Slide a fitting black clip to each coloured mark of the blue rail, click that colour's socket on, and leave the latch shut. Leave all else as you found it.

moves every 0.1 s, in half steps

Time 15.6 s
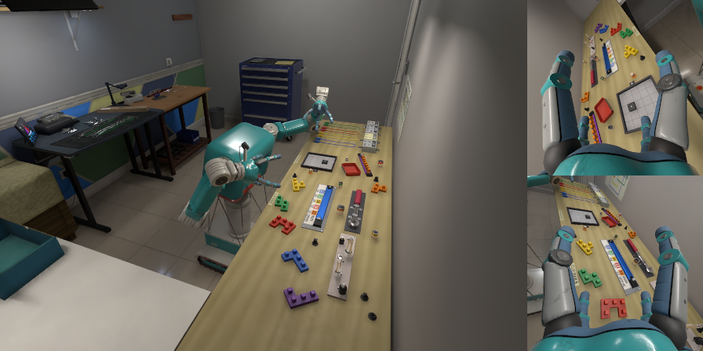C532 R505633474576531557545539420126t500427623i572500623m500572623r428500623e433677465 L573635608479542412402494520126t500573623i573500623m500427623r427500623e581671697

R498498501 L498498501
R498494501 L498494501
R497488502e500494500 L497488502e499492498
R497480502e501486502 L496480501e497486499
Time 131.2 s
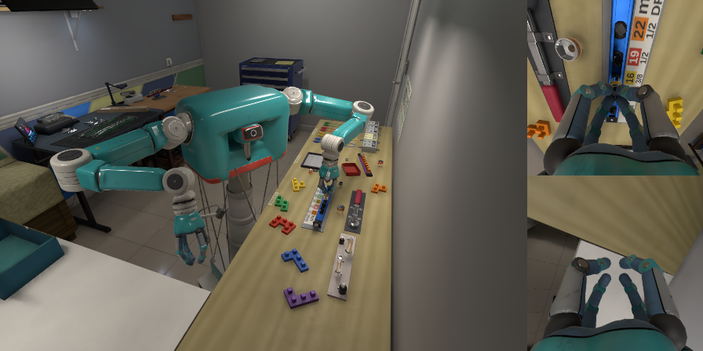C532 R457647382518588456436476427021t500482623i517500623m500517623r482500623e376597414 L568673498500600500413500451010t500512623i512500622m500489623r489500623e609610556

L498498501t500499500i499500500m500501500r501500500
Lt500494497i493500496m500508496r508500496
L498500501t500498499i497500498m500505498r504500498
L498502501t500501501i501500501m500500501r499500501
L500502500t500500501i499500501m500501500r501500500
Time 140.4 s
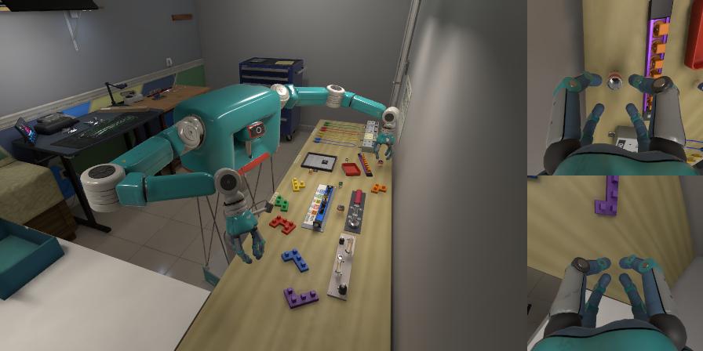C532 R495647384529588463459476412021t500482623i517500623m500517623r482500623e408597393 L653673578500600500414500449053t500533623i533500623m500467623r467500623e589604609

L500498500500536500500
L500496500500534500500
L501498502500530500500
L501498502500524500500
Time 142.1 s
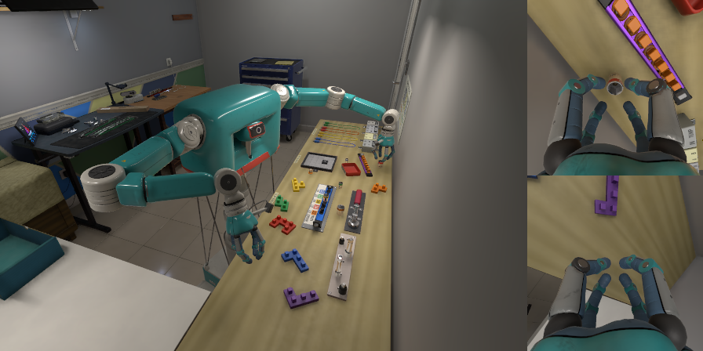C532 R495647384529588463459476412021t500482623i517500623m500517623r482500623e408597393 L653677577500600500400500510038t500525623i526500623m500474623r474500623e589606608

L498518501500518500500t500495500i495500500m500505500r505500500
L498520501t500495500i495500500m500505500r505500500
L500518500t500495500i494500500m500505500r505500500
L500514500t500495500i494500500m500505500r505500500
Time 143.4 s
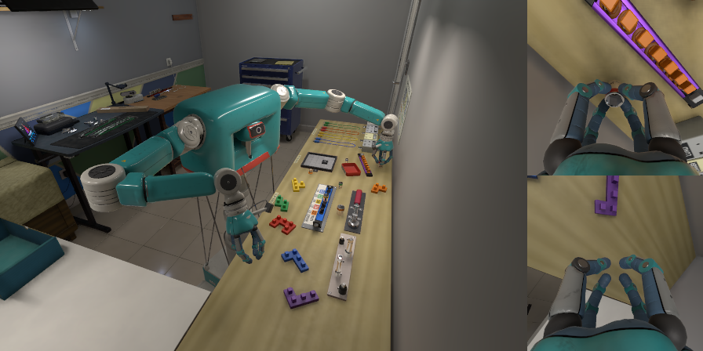C532 R495647384529588463459476412021t500482623i517500623m500517623r482500623e408597393 L653682577500600500402500518020t500515622i516500623m500482622r483500623e590609606

L498490501
L498476501
L494450499499500498500
L488428493499500496500
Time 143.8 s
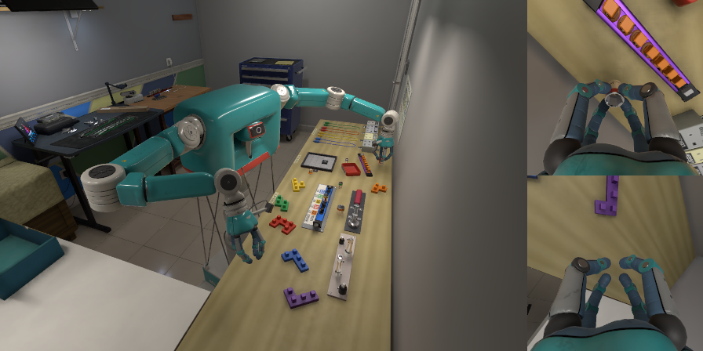C532 R495647384529588463459476412021t500482623i517500623m500517623r482500623e408597393 L652675577501600500402501518020t500515622i516500623m500482622r483500623e589606608

L470424472499498488500
L446436452498496482500
L431458440496496476500
L424478433494496473500
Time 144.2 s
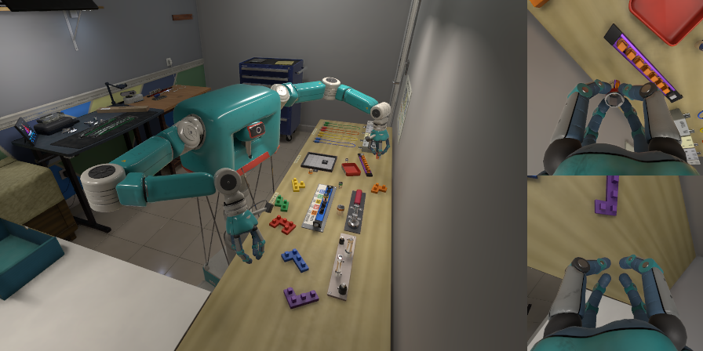C532 R495647384529588463459476412021t500482623i517500623m500517623r482500623e408597393 L641664566516599498403517515020t500515622i516500623m500482622r483500623e585597618

L421490428491496472500
L420496426487494473500
L421500428483494475500
L421498428483496478500
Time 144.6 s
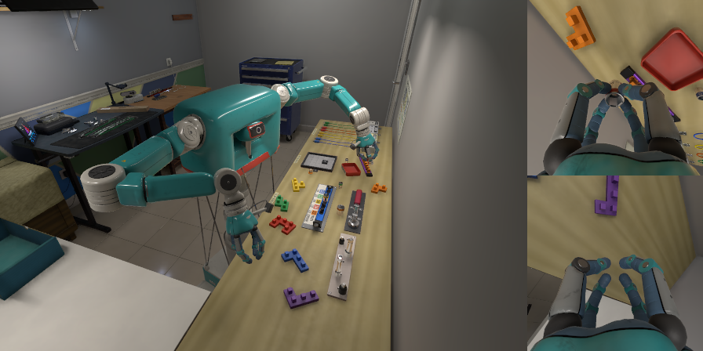C532 R495647384529588463459476412021t500482623i517500623m500517623r482500623e408597393 L625663549536593489408537509020t500515622i516500623m500482622r483500623e583596622

L422498427482496483500
L423498428480496492500
L423498428484496501500e519528463
L425498427488496511500
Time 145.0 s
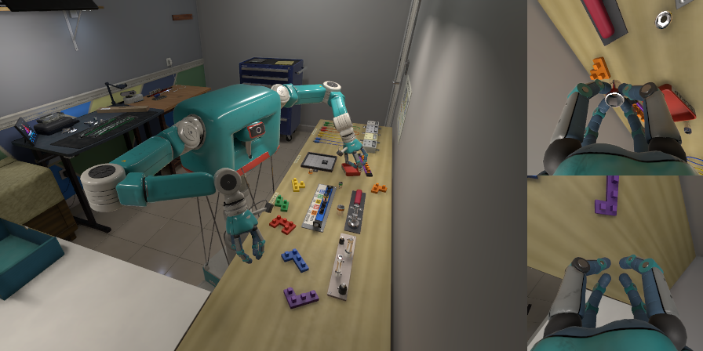C532 R495647385529588463459476412021t500482623i517500623m500517623r482500623e408597393 L608663533540589479409542501020t500515622i516500623m500482622r483500623e586601617

L427496426496496522500
L425496427503496529500
L428496428507496532500
L427496426510496529500
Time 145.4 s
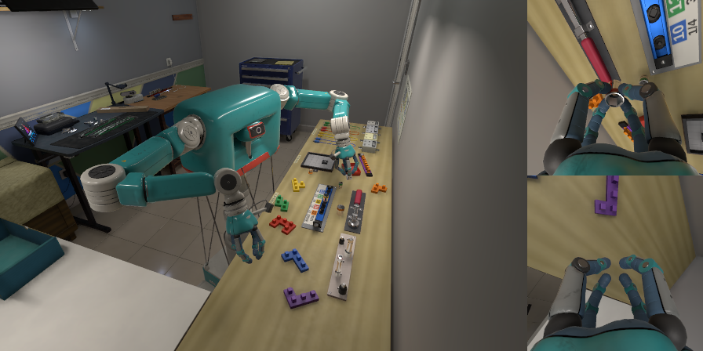C532 R495647384529588463459476412021t500482623i517500623m500517623r482500623e408597393 L592663517521596482402521498020t500515622i516500623m500482622r483500623e592608600

L427496426513496527500
L425498427517496525500
L428498428517496522500
L431502433517498518500
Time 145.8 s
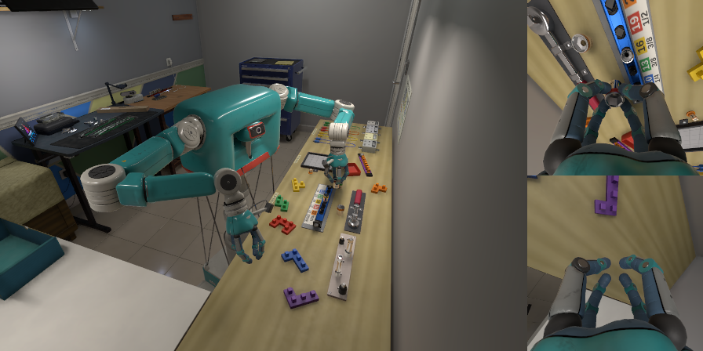C532 R495647384529588463459476412021t500482623i517500623m500517623r482500623e408597393 L575664501504600495400504497020t500515622i516500623m500482622r483500623e593613576

L441508443512498511500
L453512454506498506500
L472518473
L488522489
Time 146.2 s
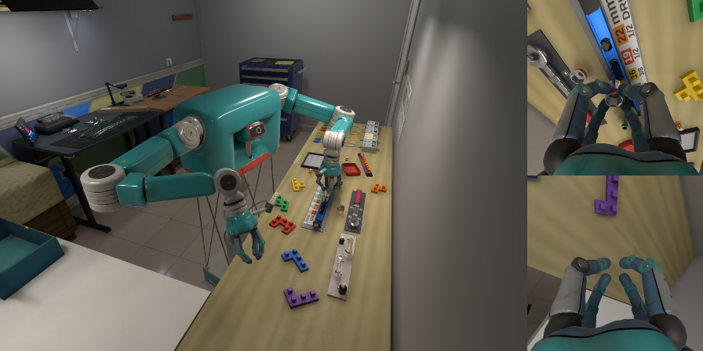C532 R495647384529588463459476412021t500482623i517500623m500517623r482500623e408597393 L567668492500600500400500496020t500515622i516500623m500482622r483500623e591616561

L494516499
L498506501
hold
Lt500481488i470499479r530499479
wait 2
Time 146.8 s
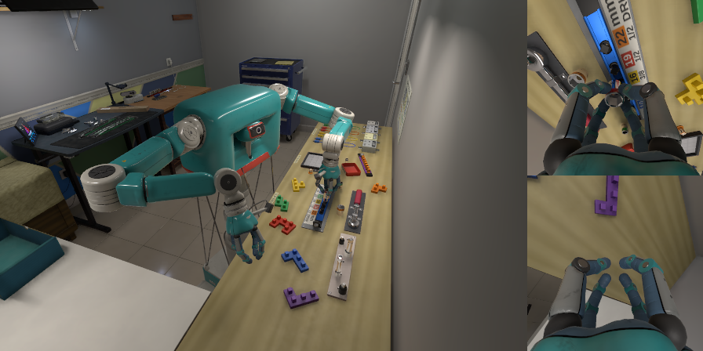C532 R495647384529588463459476412021t500482623i517500623m500517623r482500623e408597393 L567670492500600499400500496020t500515622i516500623m500482622r483500623e590618561

L495498496502504499500
L492502491502506499500
L489506488502506499500t500481489i470499479r530499479
L488506489500506500500i470499479r530499479
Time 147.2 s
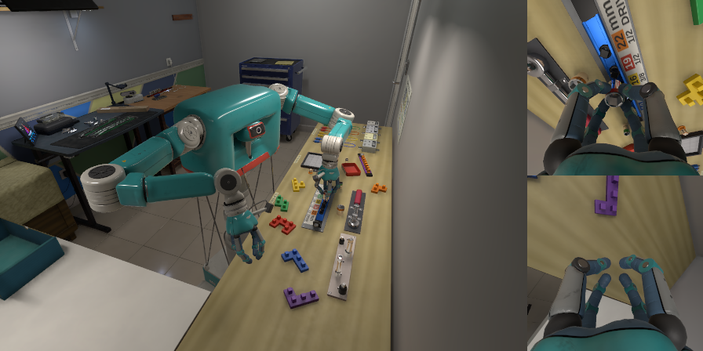C532 R495647384529588463459476412021t500482623i517500623m500517623r482500623e408597393 L565671490500600501400500499020t500515622i516500623m500482622r483500623e589618558

L490506492i470499479r530499479
L493508493500504500500i470499479r530499479
L494512494i470499479r530499479
L496514498i470499479r530499479
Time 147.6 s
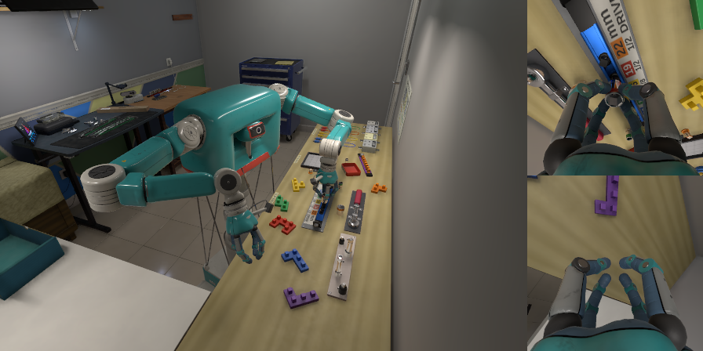C532 R495647384529588463459476412021t500482623i517500623m500517623r482500623e408597393 L564673489500600501400500502020t500515622i516500623m500482622r483500623e588619556

Li470499479r530499479
Li470499479r530499479
Li470499479r530499479
Li470498479r530499479
Li470498479r530498479
L501500502499496498500i470498479r530498478
